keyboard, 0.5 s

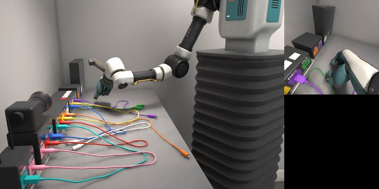R -233 315 1083, -47 88 -5, -10 0 99, 11, tips 17 28 107, 17 66 108, 7 44 74, -10 40 66, -22 39 60. Base. Camera 1132, 0 26 96, 100 0 0

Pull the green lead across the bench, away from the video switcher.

> a18 f6 s3 q2 x11 thumb 1 9 -4 index 2 -8 -4 middle 0 0 -1 ring 0 1 -2 little 0 0 -1
